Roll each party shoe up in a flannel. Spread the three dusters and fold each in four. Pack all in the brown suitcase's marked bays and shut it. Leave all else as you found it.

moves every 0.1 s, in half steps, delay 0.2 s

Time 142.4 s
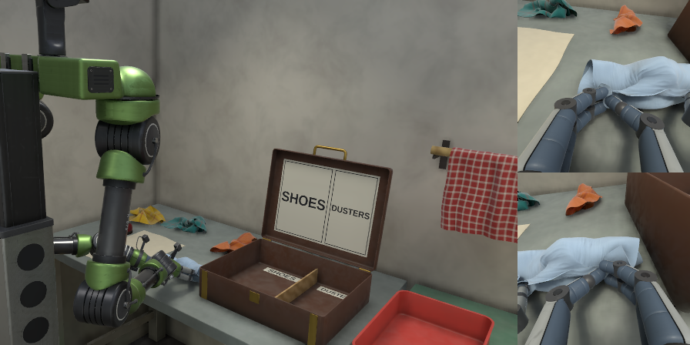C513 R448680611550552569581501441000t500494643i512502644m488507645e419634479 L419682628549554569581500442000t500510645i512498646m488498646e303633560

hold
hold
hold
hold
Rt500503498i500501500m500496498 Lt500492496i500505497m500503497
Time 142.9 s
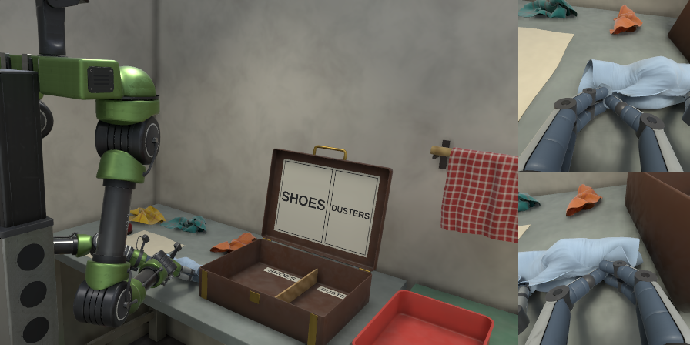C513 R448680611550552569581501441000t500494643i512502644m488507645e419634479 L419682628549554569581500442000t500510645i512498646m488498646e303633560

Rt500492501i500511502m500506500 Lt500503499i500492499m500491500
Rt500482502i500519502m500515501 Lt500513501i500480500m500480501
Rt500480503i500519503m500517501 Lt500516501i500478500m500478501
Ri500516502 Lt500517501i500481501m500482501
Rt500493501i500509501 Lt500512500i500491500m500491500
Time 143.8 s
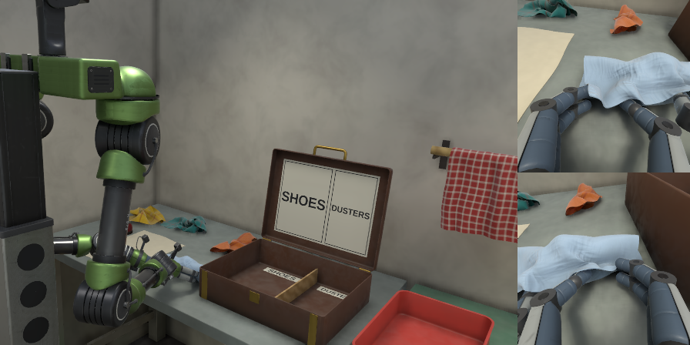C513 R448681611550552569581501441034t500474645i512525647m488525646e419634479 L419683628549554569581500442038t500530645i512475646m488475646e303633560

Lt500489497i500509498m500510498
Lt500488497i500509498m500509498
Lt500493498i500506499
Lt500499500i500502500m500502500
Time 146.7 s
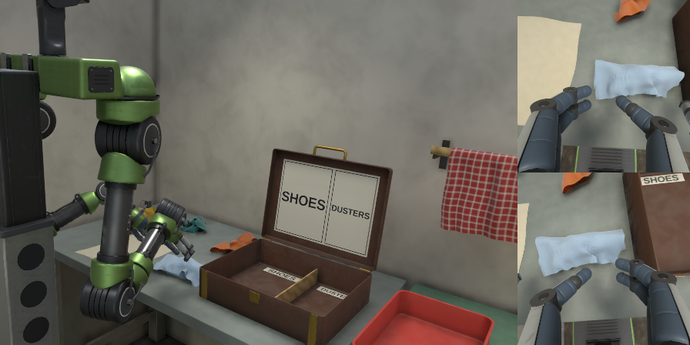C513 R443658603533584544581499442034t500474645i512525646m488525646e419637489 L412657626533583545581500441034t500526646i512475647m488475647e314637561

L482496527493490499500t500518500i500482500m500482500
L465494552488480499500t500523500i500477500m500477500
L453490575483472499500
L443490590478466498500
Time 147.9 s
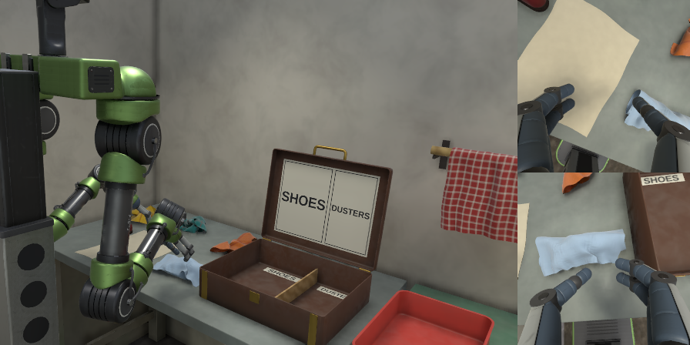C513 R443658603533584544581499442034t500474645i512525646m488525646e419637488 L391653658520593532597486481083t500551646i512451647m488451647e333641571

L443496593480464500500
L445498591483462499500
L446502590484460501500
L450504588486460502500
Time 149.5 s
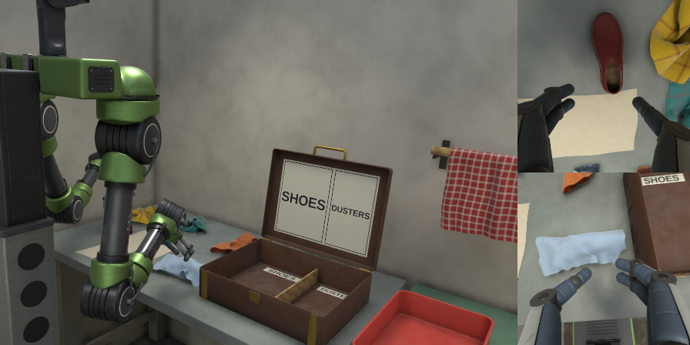C513 R443658603533584544581499442034t500474645i512525646m488525646e419637488 L356658720502600504571496571083t500551646i512450647m488451647e338629623

hold
L498498503
hold
hold
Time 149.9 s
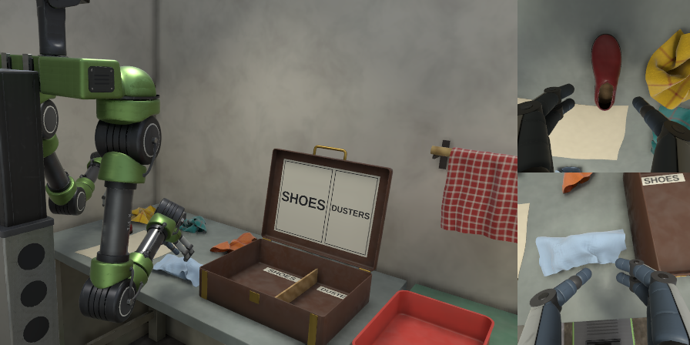C513 R443658603533584544581499442034t500474645i512525646m488525646e419637488 L352660728500600500561500580083t500551646i512450647m488451647e338625630

hold
hold
hold
L501496496
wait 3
L501510498
L501522498t500497500i500503500m500503500
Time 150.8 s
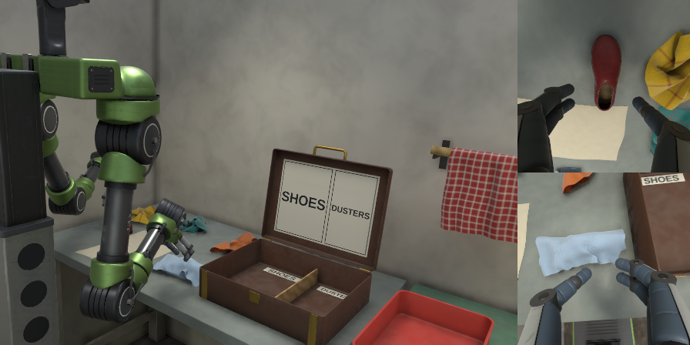C513 R443658603533584544581499442034t500474645i512525646m488525646e419637488 L352660728500600500561500580083t500551646i512450647m488451647e338625630

L501542498t500498500m500502500
L500554500t500497500i500503500m500503500
L500562500t500491500i500507500m500507500
L500564500t500498500i500502500m500501500
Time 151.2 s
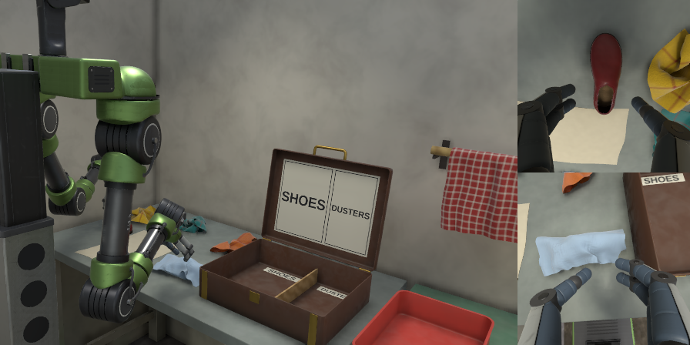C513 R443658603533584544581499442034t500474645i512525646m488525646e419637488 L352664728500600500561500580080t500549646i512453647m488452647e338625630

L500566500t500501500i500499500m500499500
L500564500
L501554498
L501540498
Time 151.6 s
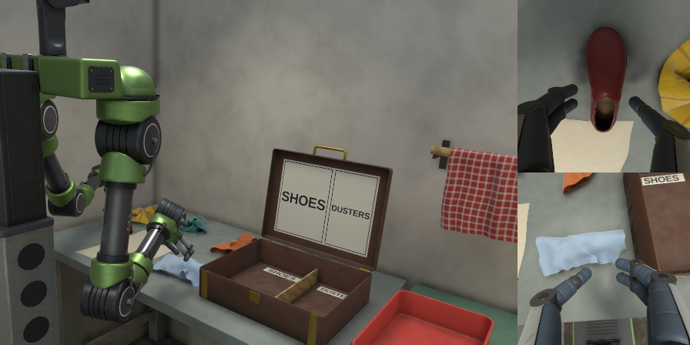C513 R443658603533584544581499442034t500474645i512525646m488525646e419637488 L352676729500600500560500580075t500546646i512455647m488454647e338626629

L501524498
hold
hold
hold
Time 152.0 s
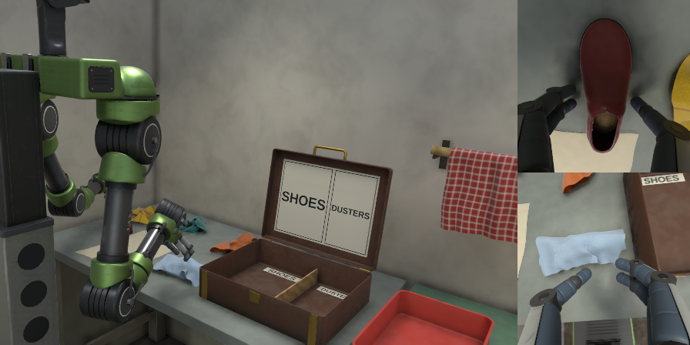C513 R443658603533584544581499442034t500474645i512525646m488525646e419637488 L352683729500600500561500580078t500548646i512453647m488453647e338626629

L500498497500498500500t500497500i500504500m500504500
Lt500489500i500512500m500512500
Li500512500
Lt500489500i500512500m500512500
Lt500488500i500512500m500512500
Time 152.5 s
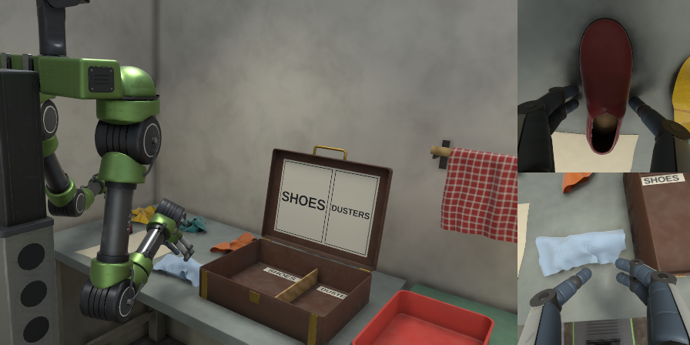C513 R443658603533584544581499442034t500474645i512525646m488525646e419637488 L352683729500600500560500580066t500542646i512459647m488459647e338626629

Lt500498500i500501500m500501500
Lt500495498i500504499m500502499
Lt500491497i500507498m500504498
Lt500489497i500509498m500507498
Lt500488498i500511499m500508499
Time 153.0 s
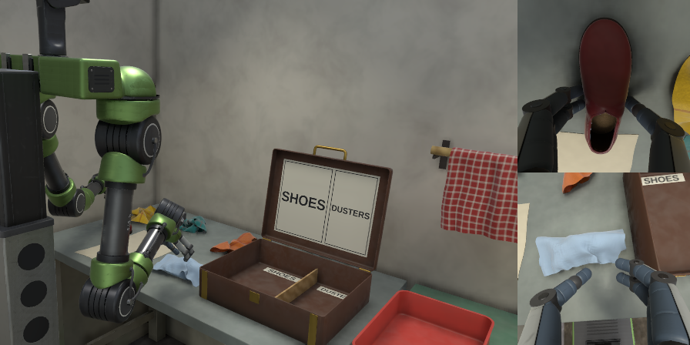C513 R443658603533584544581499442034t500474645i512525646m488525646e419637488 L352683729500600500560500580055t500537646i512465647m488466647e338626629

Li500511498m500508499
Lm500508499
hold
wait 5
L501494498
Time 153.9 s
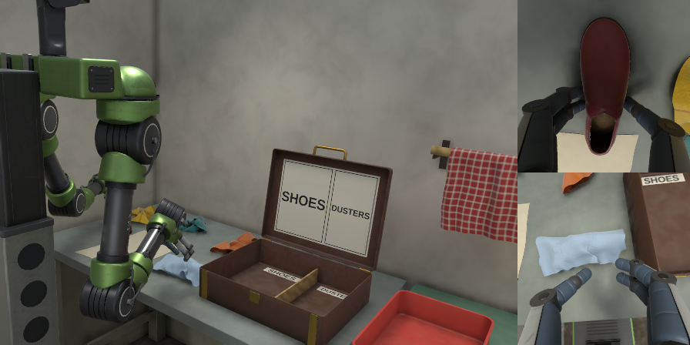C513 R443658603533584544581499442034t500474645i512525646m488525646e419637488 L352684729500600500560500580050t500534645i512466646m488468646e338626629

hold
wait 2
L500482497
L501464493
L509448479502502501500
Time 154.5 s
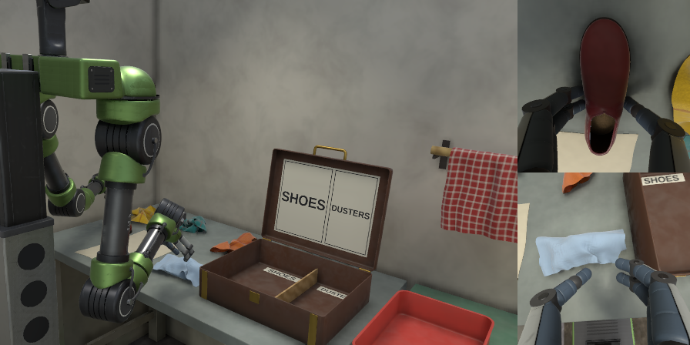C513 R443658603533584544581499442034t500474645i512525646m488525646e419637488 L352683729500600500560500580050t500534645i512466646m488468646e338626629

L518442461
L531452443
L539470429500502500500
L544486420
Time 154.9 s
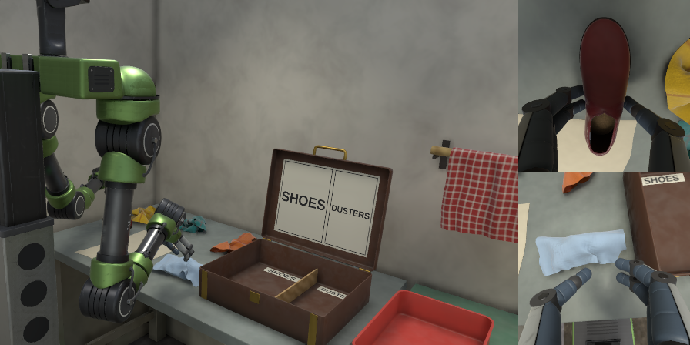C513 R443658603533584544581499442034t500474645i512525646m488525646e419637488 L354675725500600501561500580050t500534645i512466646m488468646e338628626

L546494417
L546496417
L546496417500502500500
L544498417
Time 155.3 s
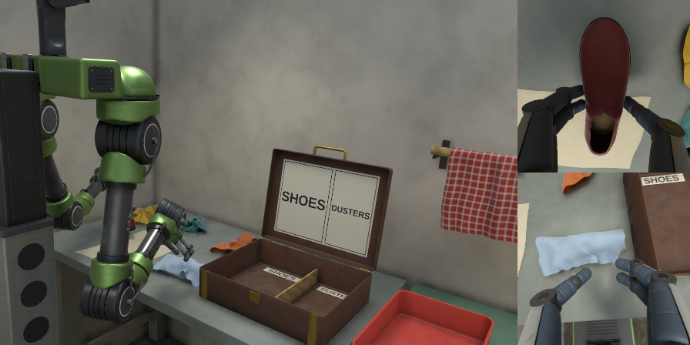C513 R443658603533584544581499442034t500474645i512525646m488525646e419637488 L362673712500600501561500579050t500534645i512466646m488468646e340633615

L544498417
L545498419498502499500
L545496419
L546498417
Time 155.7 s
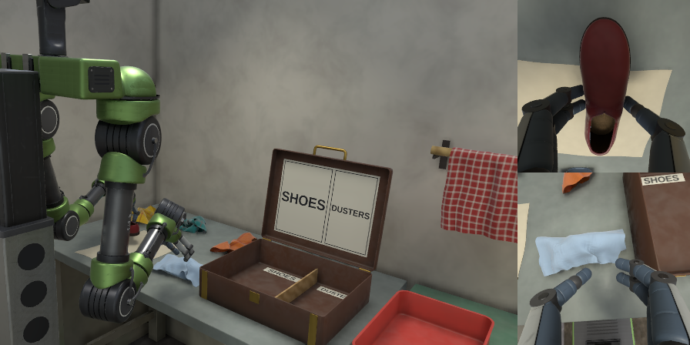C513 R443658603533584544581499442034t500474645i512525646m488525646e419637488 L370673698499600501562499579050t500534645i512466646m488468646e341637603

L545502419500502500500
L543514422
L535526428
L526536444
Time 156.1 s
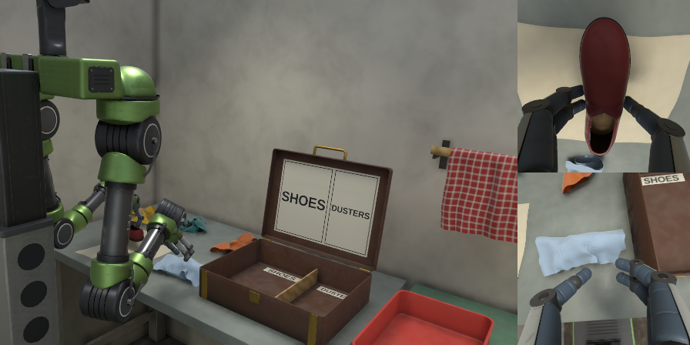C513 R443658603533584544581499442034t500474645i512525646m488525646e419637488 L378673684500600501563499578050t500534645i512466646m488468646e340640592

L515536461
L509526479
L503512490
hold
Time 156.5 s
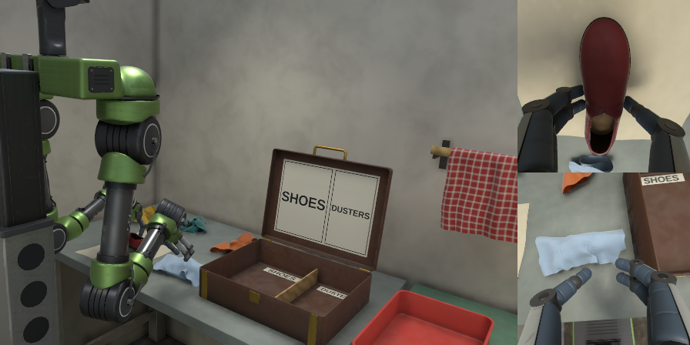C513 R443658603533584544581499442034t500474645i512525646m488525646e419637488 L382679675500600501563500578050t500534645i512466646m488468646e338641584

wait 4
L500498500
hold
L498500499
hold
hold
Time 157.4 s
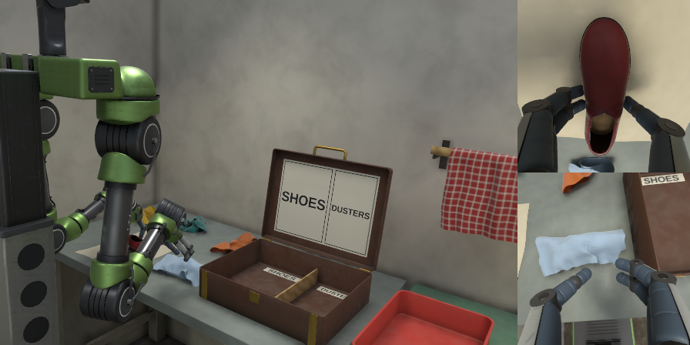C513 R443658603533584544581499442034t500474645i512525646m488525646e419637488 L382680675500600501563500578050t500534645i512466646m488468646e338641583

L500504500
L501508498
L501512498498500499500
L500514497
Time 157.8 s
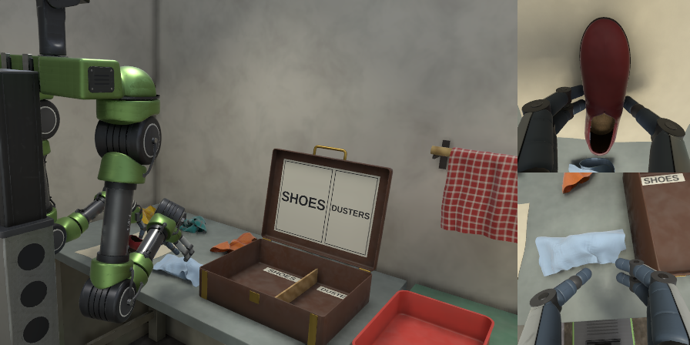C513 R443658603533584544581499442034t500474645i512525646m488525646e419637488 L382680675500600501563500578050t500534645i512466646m488468646e338641583

hold
hold
hold
hold
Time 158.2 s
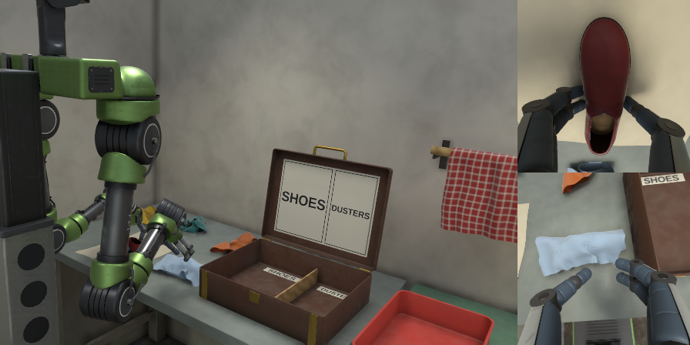C513 R443658603533584544581499442034t500474645i512525646m488525646e419637488 L382683675500600500563500578050t500534645i512466646m488468646e338641583

Lt500495499i500505499m500504499
Lt500499500i500501500m500501500
Lt500502500i500498500m500498500
Lt500503500i500497500m500497500
Lt500504500i500496500m500496500
Lt500508500i500492500m500491500
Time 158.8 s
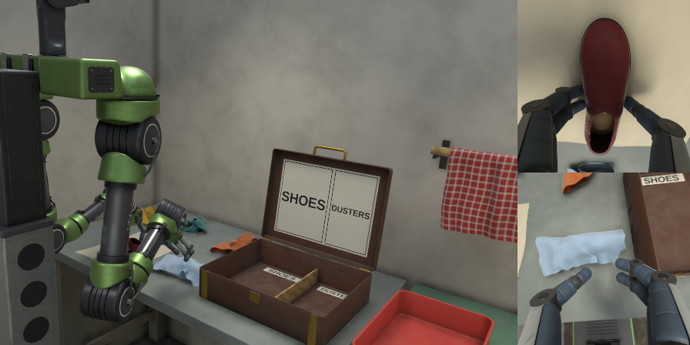C513 R443658603533584544581499442034t500474645i512525646m488525646e419637488 L382683675500600500563500578052t500535645i512465646m488467646e338641583

Lt500510500i500491500m500489500
L500500500i500492500m500490500
Lm500494500
hold
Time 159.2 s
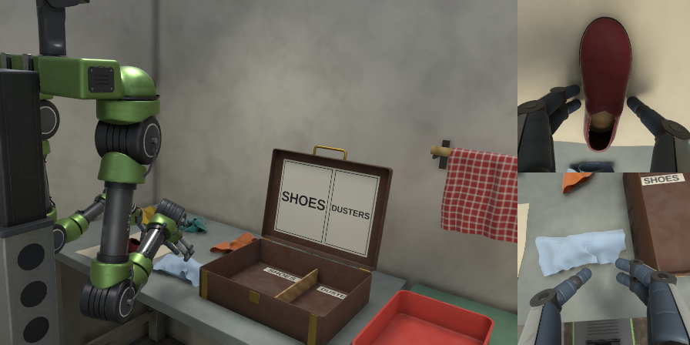C513 R443658603533584544581499442034t500474645i512525646m488525646e419637488 L382683675500600500563500578069t500544645i512457646m488458647e338641583

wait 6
L500482497
L498464499500502500500
L494440498500508500500
L490428497500514500500
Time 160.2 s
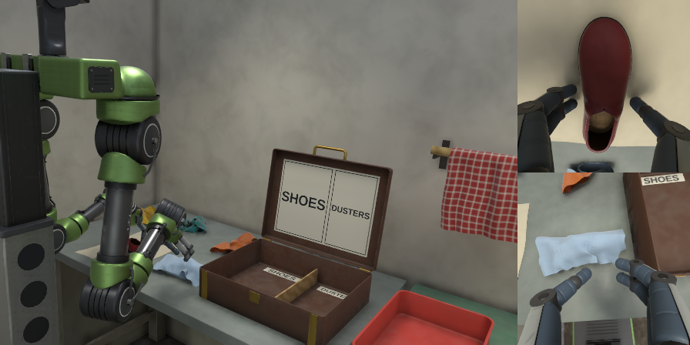C513 R443658603533584544581499442034t500474645i512525646m488525646e419637488 L382682675500600500563500578075t500546645i512454646m488454647e338641583

L481432493502522501500
L470444490502530501500
L463462486500536500500
L458474485500540500500
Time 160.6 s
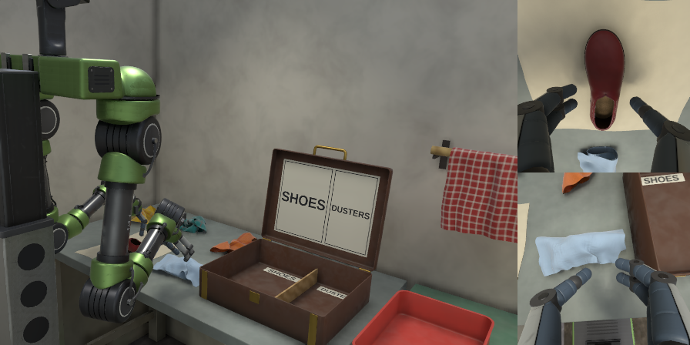C513 R443658603533584544581499442034t500474645i512525646m488525646e419637488 L381672675500600500568500573075t500547645i512454646m488454647e338641585

L458484485500540500500
L458490485499540502500
L459492484499540502500
L461492485500540500500
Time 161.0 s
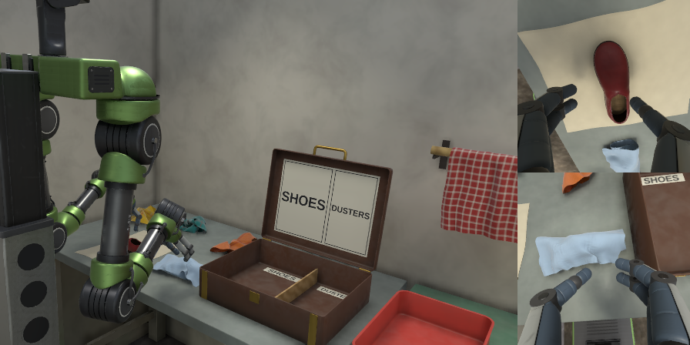C513 R443658603533584544581499442034t500474645i512525646m488525646e419637488 L374666672500600501583499556075t500547645i512454646m488454647e338641584

L461492485500540500500
L458492485500540500500
L458492485499540502500
L458492485500538500500
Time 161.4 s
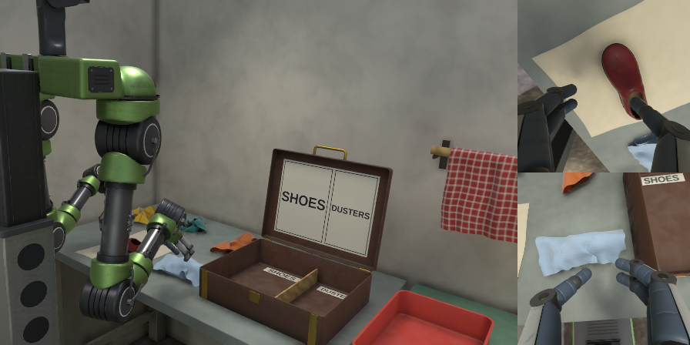C513 R443658603533584544581499442034t500474645i512525646m488525646e419637488 L368665670500600501594500534075t500547645i512454646m488454647e337641584

L467494487500532500500
L473494489500524500500
L485496493499514502500
hold
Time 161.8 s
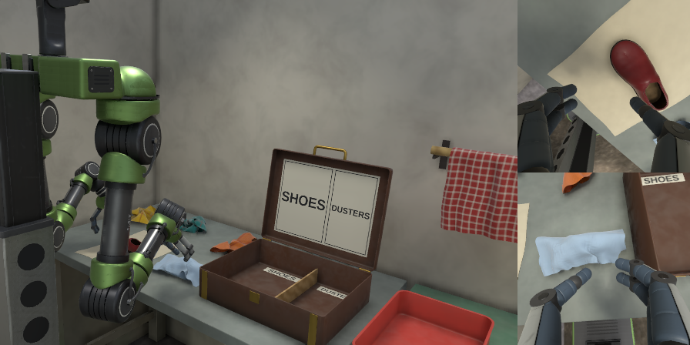C513 R443658603533584544581499442034t500474645i512525646m488525646e419637488 L361664668500600501599500512075t500547645i512454646m488454647e336641585

hold
hold
hold
L500498497
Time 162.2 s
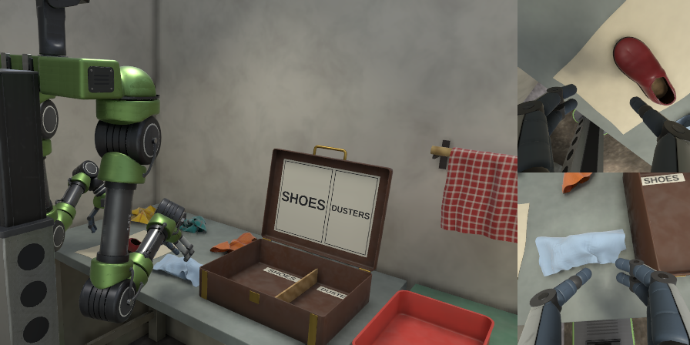C513 R443658603533584544581499442034t500474645i512525646m488525646e419637488 L359664667500600500600500506075t500547645i512454646m488454647e336640586

L501498496 B500501500
L504498495 B500502500
L505500494 B500503500
L506500492 B500504500
L507498491 B500505500
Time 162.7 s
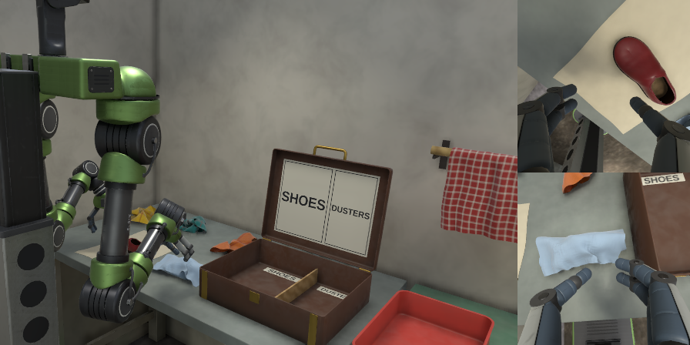C513 R443658603533584544581499442034t500474645i512525646m488525646e419637488 L359664667500600500600500506075t500547645i512454646m488454647e336640586

L510498490 B500506500
L511498489 B500507500
L514500488 B500508500
L515500487 B500508500
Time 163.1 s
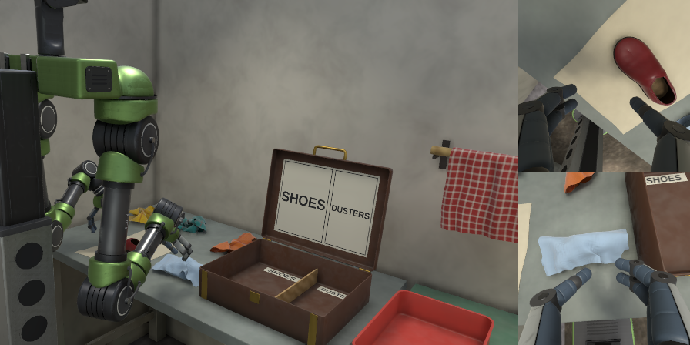C513 R441658604533584544581499442034t500474645i512525646m488525646e417637490 L359664667499600500600500506075t500547645i512454646m488454647e334641587

L517500485 B500509500
L518498483 B500510500
L519498482 B500511500
L521498483 B500511500
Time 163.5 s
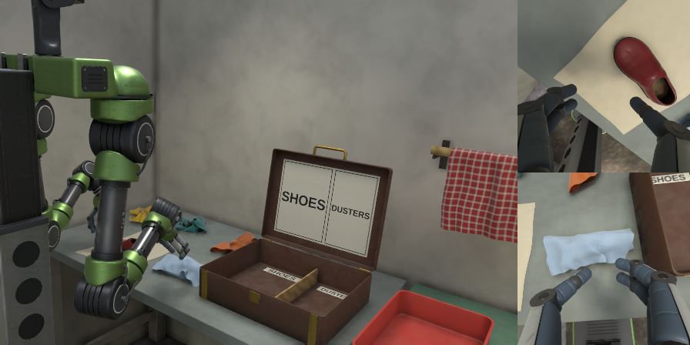C513 R438658606533584544581499442034t500474645i512525646m488525646e414637492 L358664667499600500600500506075t500547645i512454646m488454647e332641587

L522500482 B500512500
L526498480 B501512500
L524498478 B501513500
L527498478 B500514500
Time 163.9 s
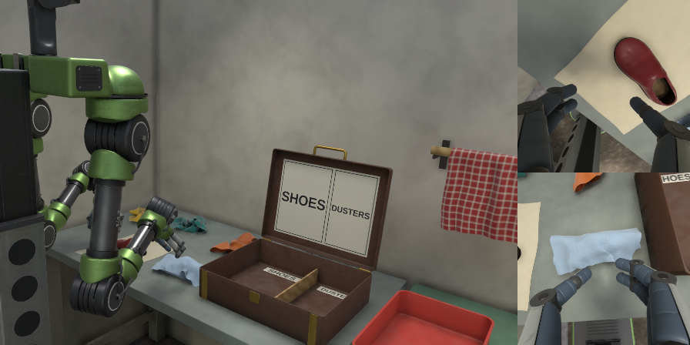C513 R434658609533584544581499442034t500474645i512525646m488525646e410637494 L358664667499600500600501506075t500547645i512454646m488454647e328641588

L527500478 B500515500
L528500476 B500515500
L528500476 B500515500
L531498476 B500516500
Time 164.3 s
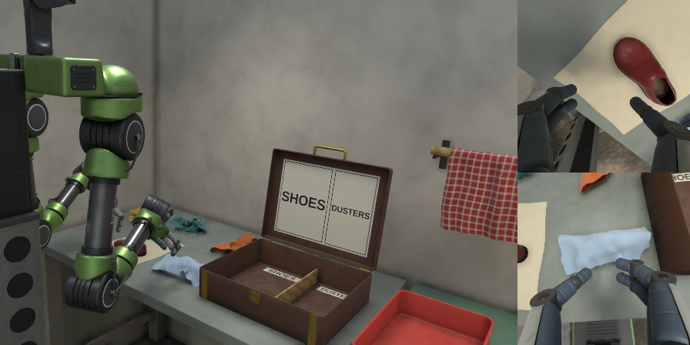C513 R430658613533584544581499442034t500474645i512525646m488525646e406637498 L359664668499600500600501506075t500547645i512454646m488454647e323641589

L532498474 B500516500
L531498473 B500516500
L532500472 B500517500
L534498473 B500517500
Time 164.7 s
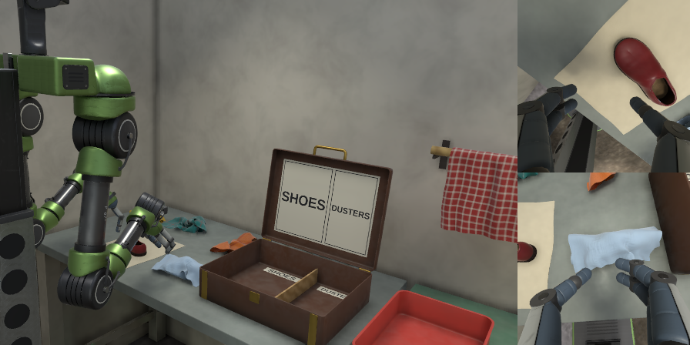C513 R424658617533584544581499442034t500474645i512525646m488525646e400637502 L358664668499600500600501506075t500547645i512454646m488454647e317641591

L534498473 B500517499
L534498473 B501518500
L535498471 B501518500
L534500473 B500518500
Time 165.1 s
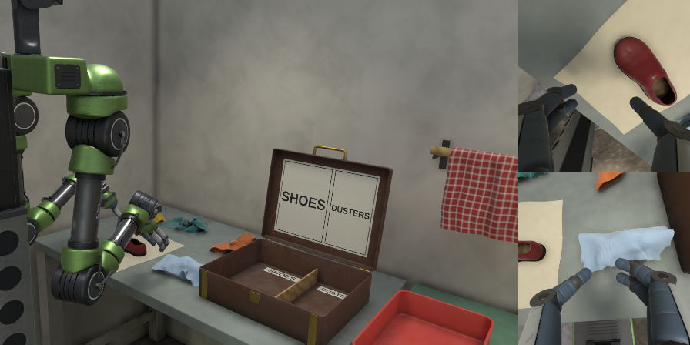C513 R419658621533584544581499442034t500474645i512525646m488525646e394637506 L359664667499600500600501506075t500547645i512454646m488454647e310641593

L534500473 B500518500
L535500471 B500518500
L535498471 B500517500
L534498473 B500517500
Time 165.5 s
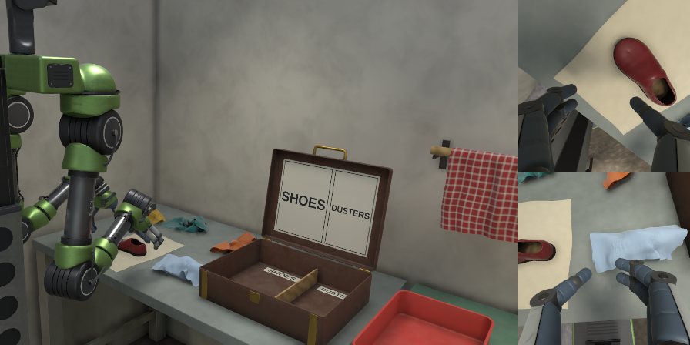C513 R412658626533584544581499442034t500474645i512525646m488525646e388637511 L358664668499600500600501506075t500547645i512454646m488454647e303641596

L534498473 B500518500
L534500473 B500518500
L532500474 B500517500
L531500473 B500516500
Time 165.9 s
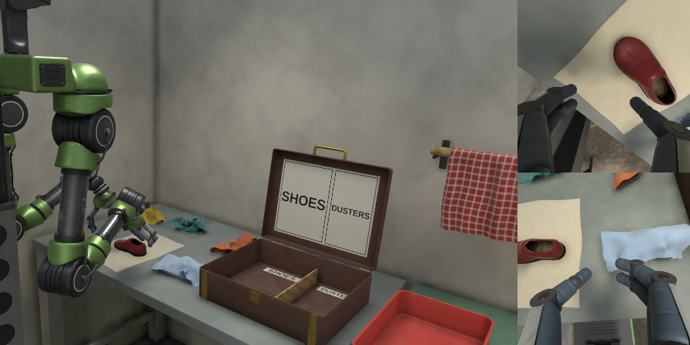C513 R406658630533584544581499442034t500474645i512525646m488525646e382637515 L359664667499600500600501506075t500547645i512454646m488454647e296641601

L534498473 B500516499
L532498474 B501516499
L530498475 B501516500
L528500476 B500515500
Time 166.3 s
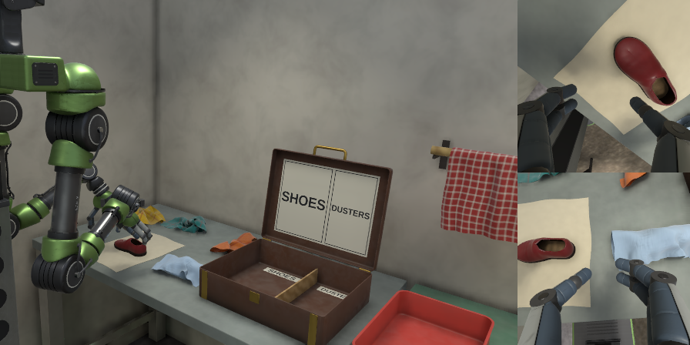C513 R401658634533584544581499441034t500474645i512525646m488525646e376637519 L359664667499600500600501506075t500547645i512454646m488454647e290641605

L528500476 B500515500
L528498476 B500514500
L527498478 B500514500
L526498480 B500513500
